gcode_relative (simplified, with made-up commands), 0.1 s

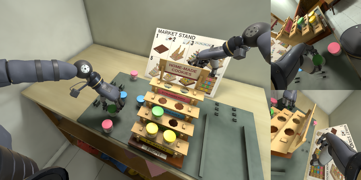R 661 -60 999, 0 0 -100, 26 97 0, 26, tips 16 19 107, 16 75 108, 6 43 74, -10 40 66, -21 39 60. L 431 270 863, 0 0 -100, -12 99 0, 39, tips 15 -18 124, 24 -72 126, 6 -72 125, -10 -40 63, -21 -39 56. Base. Head 22 46. Camera 125 30 1373, 64 26 -72, 38 -93 0

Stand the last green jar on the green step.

T1 G91 G1 X0.0 Y0.0 Z0.0 A0.0 B0.0 C0.0 S25.6
T2 G91 G1 X-0.3 Y-6.5 Z14.5 A0.2 B-0.4 C-0.5 S24.1
T2 M100 (little) -0.6 1.0 -0.8
